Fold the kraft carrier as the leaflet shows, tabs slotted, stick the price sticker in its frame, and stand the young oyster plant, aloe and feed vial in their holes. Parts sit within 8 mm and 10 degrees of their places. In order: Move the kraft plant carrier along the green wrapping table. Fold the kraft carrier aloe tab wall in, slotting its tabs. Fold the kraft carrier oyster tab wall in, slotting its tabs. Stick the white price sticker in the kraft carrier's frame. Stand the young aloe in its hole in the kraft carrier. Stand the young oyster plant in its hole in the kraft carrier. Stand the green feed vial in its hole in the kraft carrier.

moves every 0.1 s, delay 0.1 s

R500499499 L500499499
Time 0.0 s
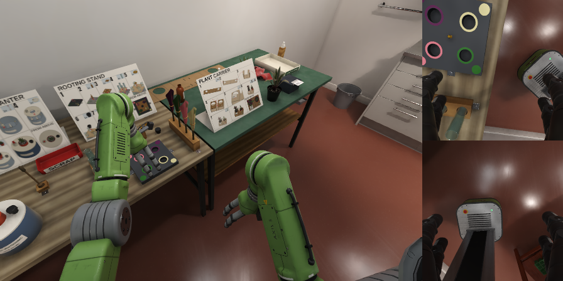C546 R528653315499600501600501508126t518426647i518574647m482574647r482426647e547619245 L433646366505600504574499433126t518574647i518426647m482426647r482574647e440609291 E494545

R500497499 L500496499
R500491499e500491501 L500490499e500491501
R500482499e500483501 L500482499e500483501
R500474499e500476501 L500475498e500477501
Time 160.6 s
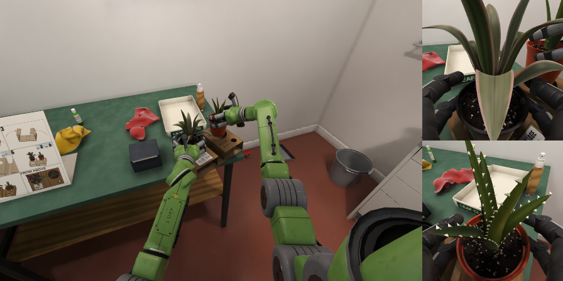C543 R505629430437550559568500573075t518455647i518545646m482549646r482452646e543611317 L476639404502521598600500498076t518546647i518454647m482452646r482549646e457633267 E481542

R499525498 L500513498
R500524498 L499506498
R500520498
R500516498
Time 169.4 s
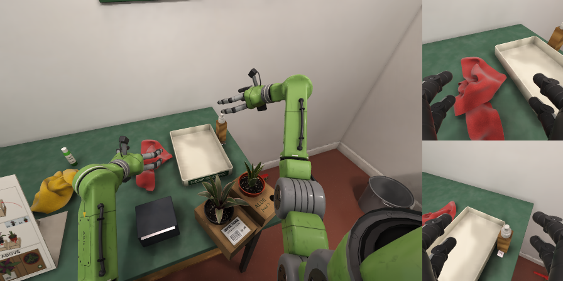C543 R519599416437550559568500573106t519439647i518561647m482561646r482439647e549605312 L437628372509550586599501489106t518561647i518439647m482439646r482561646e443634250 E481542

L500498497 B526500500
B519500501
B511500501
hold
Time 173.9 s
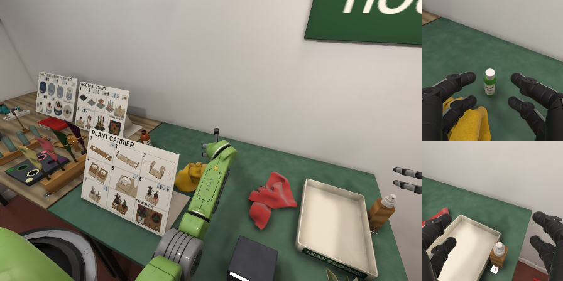C536 R644600347496550587600500504106t519439647i518561647m482561646r482439647e593607252 L501637428490555583599500513045t518531647i518470647m482470646r482530646e478626307 E526535

hold
R499499499 L500500498
hold
hold
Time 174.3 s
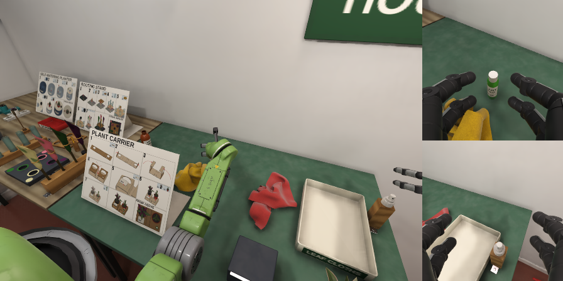C536 R644600347496550587600500504106t519439647i518561647m482561646r482439647e593607252 L501637428488555583599500514045t518531646i518470647m482470646r482530646e479625308 E526535

L500500500
L500500499
L500500499
hold
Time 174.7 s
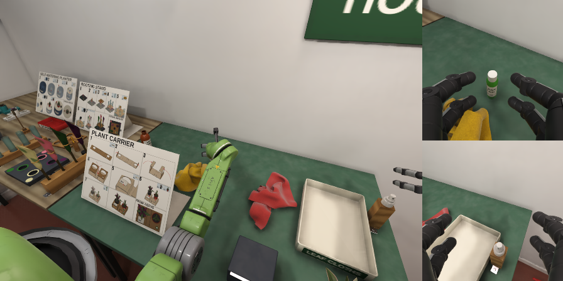C536 R644600348496550587600500504106t519439647i518561647m482561646r482439647e593606252 L501637428488555583599500514045t518531646i518470647m482470646r482530646e479625308 E526535

hold
L498505508t500498500i500503500m500503500r500497500
L496512518t500490498i500514497m500514497r500486497
L495517525t500497499i500504499m500504499r500496499
L494518526t500490497i500514496m500514496r500486496
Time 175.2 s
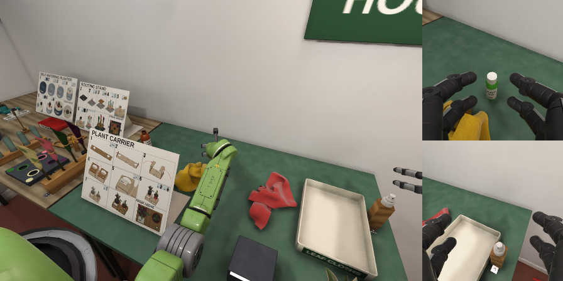C536 R644600348496550587600500504106t519439647i518561647m482561646r482439647e593607252 L501639432488555583599500514038t518528646i518473646m482473646r482527646e479624311 E526535

L495515523t500504502i500494502m500494502r500506502
L496512517t500504502i500494502
L497506509t500506502i500491502
L498502502
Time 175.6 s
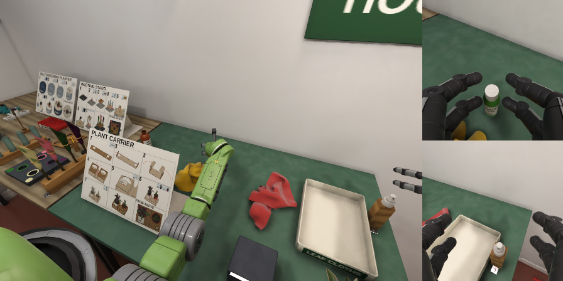C536 R644600347496550587600500504106t519439647i518561647m482561646r482439647e593607252 L499646441488555583599500514034t518526646i518476646m482476646r482524646e480621317 E526535

hold
hold
hold
hold
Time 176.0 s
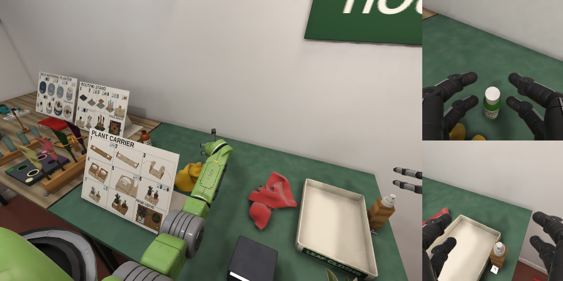C536 R644600347496550587600500504106t519439647i518561647m482561646r482439647e593607252 L499647442488555583599500514040t518528647i518472647m482472647r482528647e479621318 E526535

L499499499
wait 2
Lt500495500i500505500m500505500r500494500
hold
Lt500495500i500505500m500506500
Lt500495500i500505500m500506500r500494500
